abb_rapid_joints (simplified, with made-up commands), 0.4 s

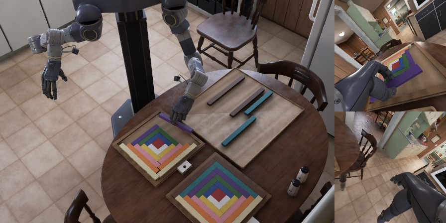R joints 99 75 -55 129 70 -102 43, 332 -401 264, 0 0 -100, 88 -48 0, 96, tips 15 -12 123, 21 106 124, 4 106 125, -13 107 122, -28 104 102. L joints 49 21 -53 100 53 -68 -38, 502 109 69, 19 -25 -95, -65 69 -31, 18, tips 15 -30 124, 23 -63 126, 6 -63 125, -11 -42 56, -22 -42 51. Torso joints 514. Base. Camera 1575 -97 1434, -64 10 -76, 21 98 -5
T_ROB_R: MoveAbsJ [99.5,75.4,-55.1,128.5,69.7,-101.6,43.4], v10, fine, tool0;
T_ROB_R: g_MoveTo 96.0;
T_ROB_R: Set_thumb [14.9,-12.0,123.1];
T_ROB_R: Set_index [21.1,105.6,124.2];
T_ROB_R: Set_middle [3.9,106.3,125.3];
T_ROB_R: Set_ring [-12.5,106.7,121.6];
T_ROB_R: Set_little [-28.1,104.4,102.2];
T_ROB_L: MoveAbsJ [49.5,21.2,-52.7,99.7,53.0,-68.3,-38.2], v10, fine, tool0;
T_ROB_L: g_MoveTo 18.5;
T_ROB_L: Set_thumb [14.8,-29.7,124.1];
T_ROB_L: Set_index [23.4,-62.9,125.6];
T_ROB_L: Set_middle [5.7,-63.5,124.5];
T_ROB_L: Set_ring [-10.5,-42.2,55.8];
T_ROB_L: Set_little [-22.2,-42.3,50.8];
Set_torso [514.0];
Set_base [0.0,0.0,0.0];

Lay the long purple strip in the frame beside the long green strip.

T_ROB_R: MoveAbsJ [99.5,75.4,-55.1,128.6,69.8,-101.6,43.4], v10, fine, tool0;
T_ROB_L: MoveAbsJ [44.6,27.2,-52.0,90.2,64.6,-66.2,-49.9], v100, fine, tool0;
T_ROB_L: g_MoveTo 3.7;
T_ROB_L: Set_thumb [17.2,-48.8,118.0];
T_ROB_L: Set_index [22.3,-53.0,122.4];
T_ROB_L: Set_middle [5.4,-56.1,121.5];
T_ROB_L: Set_ring [-10.7,-42.4,55.7];
T_ROB_L: Set_little [-21.6,-41.9,51.0];
Set_base [0.0,-0.1,0.0];
